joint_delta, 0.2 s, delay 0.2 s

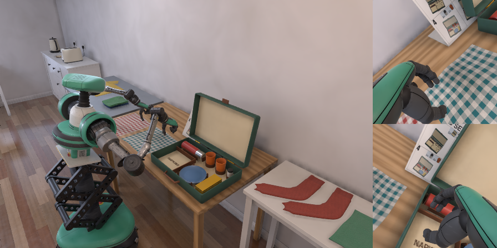R joints 24 66 13 127 71 -88 35, 468 -311 184, -1 17 -99, 100 -1 -1, 44, tips 15 18 124, 24 76 125, 6 77 126, -10 40 66, -21 40 60. L joints 110 47 -94 116 71 -59 60, 514 35 135, -7 -17 -98, -94 35 1, 44, tips 15 -17 124, 24 -76 125, 6 -77 125, -10 -40 66, -21 -39 60. Torso joints 172. Base. Camera -321 -1459 973, 56 69 -47, 77 -64 -1

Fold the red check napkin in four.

R499499501498500501498501t500500500i500500500m500500500r500500501l500500500 L500498500498500499500499t500500500i500500499m500500499r500500500l500500500 B485605499
